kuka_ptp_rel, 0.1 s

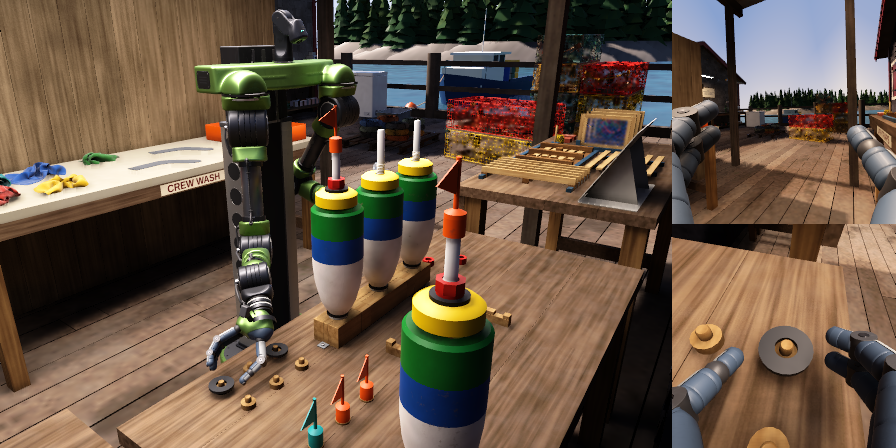R joints 43 6 100 8 -48 96, 477 -676 41, 10 -84 -53, -96 -22 17, 68, tips 0 -43 146, 12 42 146, -12 42 146. L joints 0 -42 135 -102 -74 161, 175 440 231, -39 84 38, 88 46 -12, 108, tips 0 63 145, 12 -62 147, -12 -62 146. Torso joints 438. Base. Camera 1269 -1271 726, -59 73 -34, 78 63 -1

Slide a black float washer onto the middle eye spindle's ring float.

R: PTP_REL {A1 0.45, A2 0.51, A3 -1.30, A4 0.68, A5 0.70, A6 -0.81}
R: GRIP(63.8)
R: SET_thumb({thumb_x 0.0, thumb_y 3.8, thumb_z 0.8})
R: SET_index({index_x 0.0, index_y -4.3, index_z 0.0})
R: SET_middle({middle_x 0.0, middle_y -4.0, middle_z 0.3})
L: GRIP(108.4)
